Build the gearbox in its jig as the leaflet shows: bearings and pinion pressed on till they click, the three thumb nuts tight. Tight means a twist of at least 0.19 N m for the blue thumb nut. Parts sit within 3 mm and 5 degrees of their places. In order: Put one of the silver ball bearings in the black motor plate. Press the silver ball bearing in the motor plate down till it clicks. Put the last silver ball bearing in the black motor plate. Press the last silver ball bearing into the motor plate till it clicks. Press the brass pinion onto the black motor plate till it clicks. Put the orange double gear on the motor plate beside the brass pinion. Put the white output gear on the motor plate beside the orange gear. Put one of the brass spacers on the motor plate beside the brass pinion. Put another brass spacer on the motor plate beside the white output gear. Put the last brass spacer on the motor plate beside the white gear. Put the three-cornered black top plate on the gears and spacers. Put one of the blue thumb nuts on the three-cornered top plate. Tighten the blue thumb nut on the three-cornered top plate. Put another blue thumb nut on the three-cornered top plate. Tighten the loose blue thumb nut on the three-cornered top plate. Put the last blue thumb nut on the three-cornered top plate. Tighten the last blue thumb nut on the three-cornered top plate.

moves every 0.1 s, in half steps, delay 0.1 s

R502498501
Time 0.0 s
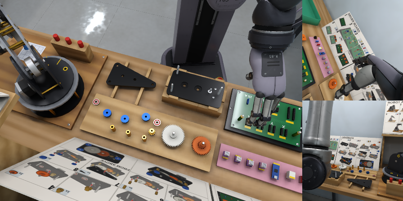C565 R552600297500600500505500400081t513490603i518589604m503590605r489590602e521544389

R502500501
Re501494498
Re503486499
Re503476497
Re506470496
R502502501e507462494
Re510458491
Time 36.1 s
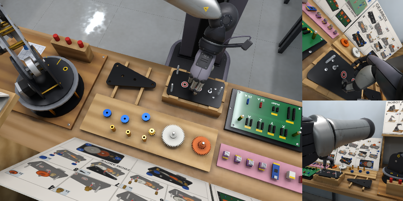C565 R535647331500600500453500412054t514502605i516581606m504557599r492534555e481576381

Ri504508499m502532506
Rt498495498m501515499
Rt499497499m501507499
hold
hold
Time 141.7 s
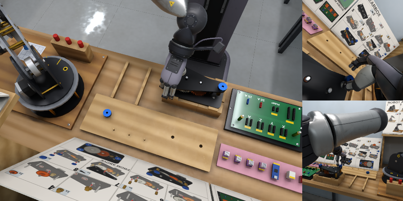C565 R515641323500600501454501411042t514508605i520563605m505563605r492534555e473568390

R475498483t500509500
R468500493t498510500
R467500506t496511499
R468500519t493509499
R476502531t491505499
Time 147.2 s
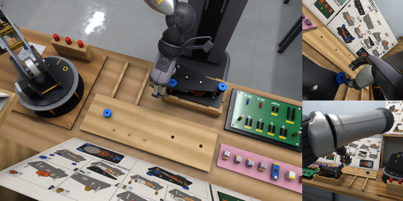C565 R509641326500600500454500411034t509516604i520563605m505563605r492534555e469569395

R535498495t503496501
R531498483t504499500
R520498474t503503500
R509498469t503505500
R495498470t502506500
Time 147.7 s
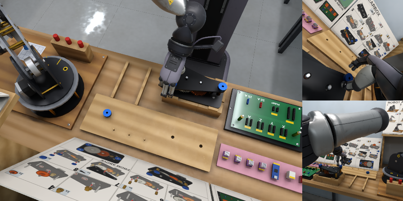C565 R515641324500600501454501411040t512510605i520563605m505563605r492534555e473568391

R483498473t501508500
R474500480t500510499
R466500493t498510499
R465500505t495509499
R468500519t493506499
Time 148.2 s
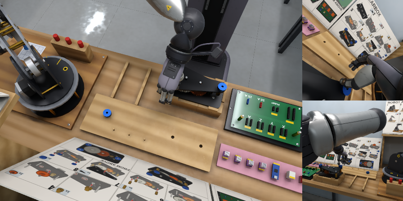C565 R512641320500600500454500411033t519517604i520563605m505563605r492534555e472568391

R479500530t491502500e475504529
R493500538t492498500
R507500535t494494501
R519500532t497492501
R529500519t500492501
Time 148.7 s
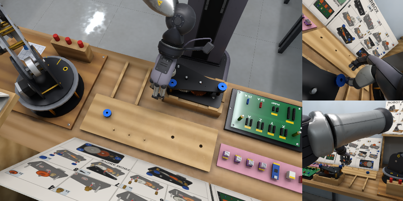C565 R509641325500600500454500411027t508523603i520563605m505563605r492534555e469569395

R535500510t502491501
R537500505t504492501
R533498505t506494501
R522498509t507497501
R508498516t503501500
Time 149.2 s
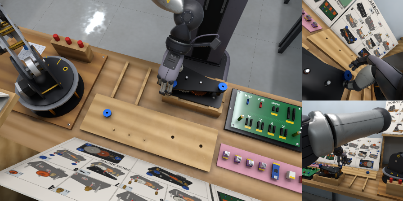C565 R514641327500600500454500411037t511513605i520563605m505563605r492534555e471568393

Rt501503500
Rt500504500
hold
hold
R502500501
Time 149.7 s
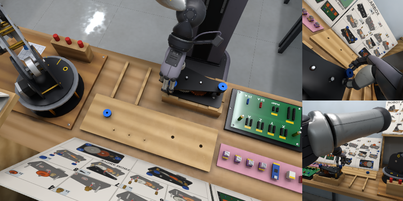C565 R515641329500600500454500411034t513516605i520563605m505563605r492534555e470568394

hold
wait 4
R511498485
R519498471
R518498456
R509498452
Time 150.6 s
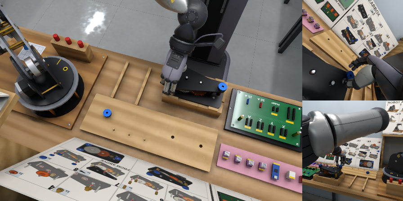C565 R516641326500600500454500411034t513516605i520563605m505563605r492534555e473568391

R491498453e510508487
R477498462
R475498481
R481498499
R480498507
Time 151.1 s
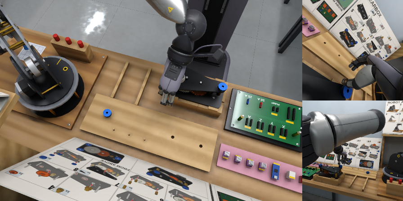C565 R513641319500600500454501411034t514516605i520563605m505563605r492534555e473569390

R476500512
R472500516
R473500523t495498499
R483500532t493496499
R494500536
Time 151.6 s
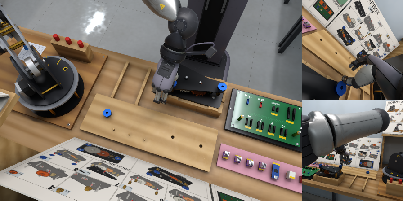C565 R509641322500600500454500411028t515522603i520563605m505563605r492534555e470569394

R509500536t494491501
R521500533t497490501
R532500522t499489501
R537500511t501492501
R535498504t503496501
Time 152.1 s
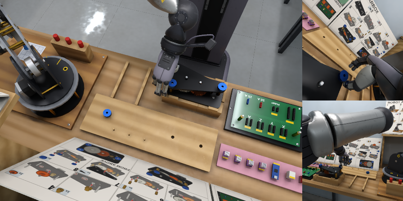C565 R512641327500600500454500411039t508512604i520563605m505563605r492534555e470568394

R529500503t504501501
R520500510t503505500e502506496
R508500516t502505500
R502498516
hold
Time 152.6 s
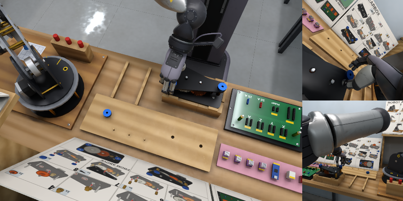C565 R515641329500600500454500411035t512515605i520563605m505563605r492534555e470569393

hold
R502498501
hold
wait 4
R502500501499468502500
R504500502499436502500
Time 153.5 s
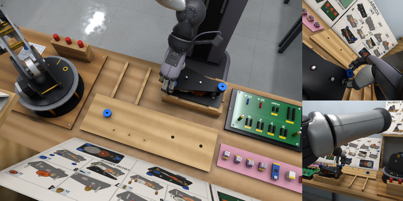C565 R515641329500600500454500411035t512515605i520563605m505563605r492534555e470568394

R503500503500410500500
R501498503500398500500
R501498503498394499500
R502498501498394499500t500504500i500497500m500497500
R502498501498400499500t501508499
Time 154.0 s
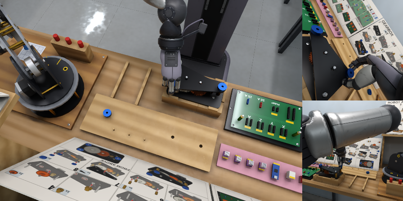C565 R515642330500600501514501401035t512516605i520562605m505563605r492534555e464566403

R499496497498410499500t501519495i499491498m500492498r500500498
R500496496496426498500t502524492i499487497m499489496
R501496498496450498500t501510497i499491498m500495498r500500497
Rt498500500i500495499m500502501
Rt495499500m500504501r500500498
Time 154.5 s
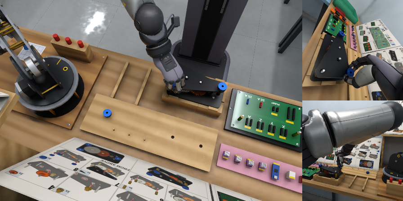C565 R514642329500600500561500421022t516525603i519563606m505556603r492534553e464566404

Rt497505499i501492499m500500501r500500498
Rt501514496i500491498m500493498r500500498
R503498499500506500500t502510497i500495499m500494498r500500498e505482498
R503498499500528500500t503510497i499495499r500500498
R504498502500546500500t503513495i499493498m500494497r500500498e525444487
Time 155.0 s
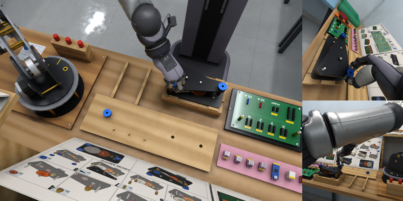C565 R515641329500600500562500422019t513525603i520557605m505557604r492534550e465564403

R503500503500564500500t503515495i499492498m500493498r500501498e513470495
R504498502500578500500t503516495
R504498500498588499500t504519493i499490497m499491497
R503496497497580501500t505522491i498488497m499489496r500501499
R503496497496568500500t505523490i498487496m499489495
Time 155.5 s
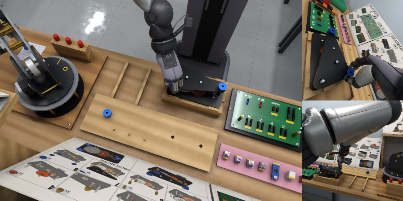C565 R515642330500600501521501402018t513526603i520557605m505557604r492535548e466562402

R503496497497556501500t505527488i498483495m500486494
R503498499498550499500t505527488m500486495
R503498499498546499500
R503498499500544500500
R502498501500544500500e514508478
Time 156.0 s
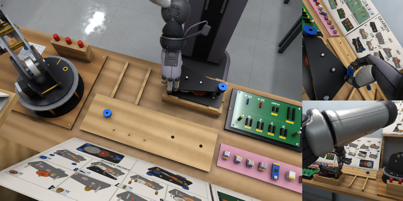C565 R515641329500600500484500401017t513526603i520555605m504555604r492536547e469563398

R502498501500542500500t507528487
R502498501499530502500
R502498501499518502500
hold
hold
